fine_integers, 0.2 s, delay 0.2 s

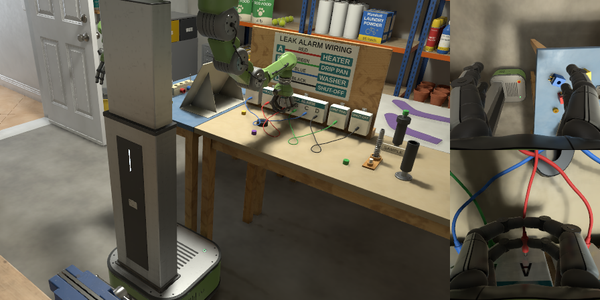R 619 -213 50, 1 0 -100, 1 100 0, 0, tips 18 -8 131, 18 5 130, -18 10 129, -18 -11 129. L 235 589 129, 0 0 -100, 100 -6 0, 126, tips 18 74 147, 18 -74 147, -18 -74 147, -18 74 147. Base. Camera -1019 -1007 746, 73 50 -46, 58 -81 5
61858,-21304,4994,157,31359,38,0,1847,-750,13081,1842,506,13032,-1842,1001,12908,-1842,-1083,12920,23515,58869,12895,-22913,-21470,-21,12610,1842,7400,14657,1842,-7407,14654,-1842,-7407,14654,-1842,7408,14653,0,0,0

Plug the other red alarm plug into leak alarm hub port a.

62883,-21319,5268,157,31346,41,0,1847,1036,11675,1842,-2065,10930,-1842,-1380,11199,-1842,1312,11276,23496,58862,12902,-22915,-21471,-14,12610,1842,7401,14657,1842,-7408,14653,-1842,-7408,14653,-1842,7408,14653,2,-1,0
